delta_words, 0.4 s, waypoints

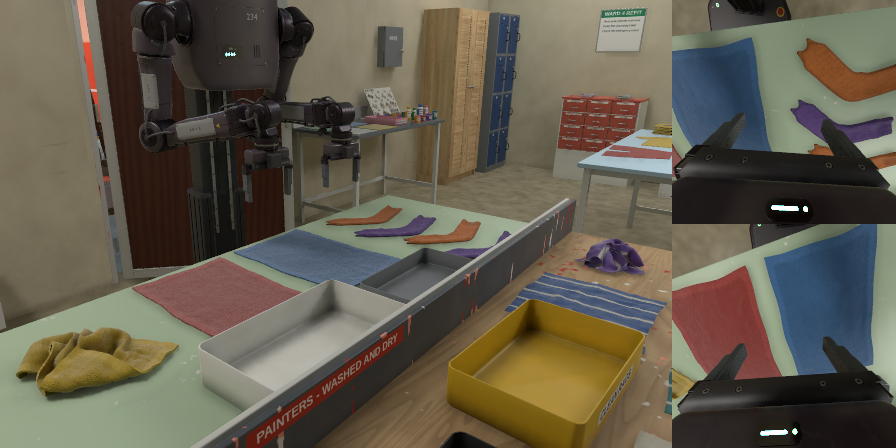R -180 352 1325, 0 100 0, 78 0 63, 110. L 15 378 1585, 0 100 0, 78 0 63, 110. Base. Camera 562, 0 31 95, 100 0 0

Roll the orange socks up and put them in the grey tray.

R left 1 tipaway 0 L left 1 tipaway 0 B544592445
